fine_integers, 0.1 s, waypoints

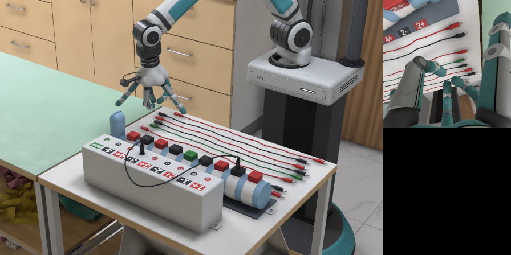R 538 -224 113, -11 1 -99, -95 -29 11, 18, tips 0 -17 132, 111 -36 131, 10 14 132, -10 14 133, -113 -37 129. Base. Camera 1972 957 1006, -72 -52 -46, -59 81 1
53806,-22381,11295,24744,-18281,-1457,1796,0,-1692,13246,11093,-3585,13104,967,1371,13217,-999,1405,13255,-11313,-3699,12880,0,0,0

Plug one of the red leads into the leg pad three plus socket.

52381,-23285,8698,22453,-20591,-1573,1812,0,-1616,13277,11351,-3665,12843,1021,1307,13193,-1015,1427,13274,-11334,-3652,12847,-35,15,0
